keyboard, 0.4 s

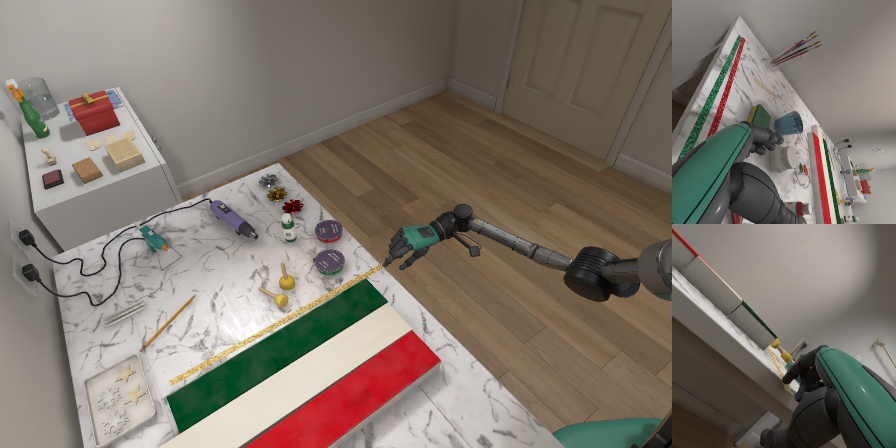R 91 855 738, -66 73 -16, -64 -66 -38, 39, tips 15 9 125, 15 82 125, 6 44 74, -10 40 66, -21 39 60. L 364 675 -74, -54 -6 84, 79 -37 48, 96, tips 15 12 123, 21 -106 124, 4 -106 125, -13 -107 122, -28 -104 102. Camera 1583, -5 68 73, 100 8 0

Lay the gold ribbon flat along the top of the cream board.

R> a5 r11 s2 k4 j7 x4 thumb 0 6 0 index 0 2 -1
